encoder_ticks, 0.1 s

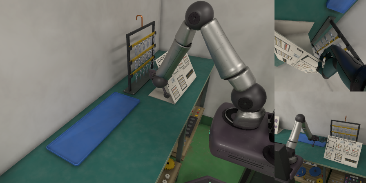R joints 8 41 -2 113 65 -58 -138, 504 -276 966, -11 -99 0, 86 -10 -50, 0, tips 17 37 107, 20 51 105, 6 45 63, -10 43 56, -22 42 51. Torso joints 674. Base. Camera 148 719 1496, 40 -74 -54, -89 -46 -1
2136,2517,2028,3338,2782,1384,476,0,17,37,107,20,51,105,6,45,63,-10,43,56,-22,42,51,674,0,0,2048

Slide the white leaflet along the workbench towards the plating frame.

2123,2515,2034,3340,2801,1374,469,0,20,53,95,23,38,96,6,45,63,-11,43,56,-22,42,51,674,0,0,2048
